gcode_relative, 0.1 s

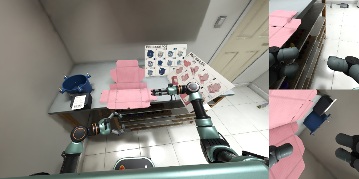R 521 -150 951, 17 95 -27, -66 31 68, 58, tips 0 -38 138, 12 37 140, -12 38 140. L 360 56 869, 37 -85 -38, -93 -34 -14, 36, tips 0 26 129, 12 -27 130, -12 -27 130. Base. Head -3 48. Camera 130 -5 1421, 67 -3 -74, -5 -100 0

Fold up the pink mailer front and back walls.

T1 G91 G1 X-1.8 Y7.4 Z-5.8 A1.5 B5.5 C-2.7 S65.4
T1 M100 (index) 0.0 0.5 1.2
T1 M100 (middle) 0.0 0.7 1.1
T2 G91 G1 X17.1 Y-2.2 Z-1.8 A2.3 B-3.7 C-3.0 S30.1
T2 M100 (index) 0.0 1.3 0.0
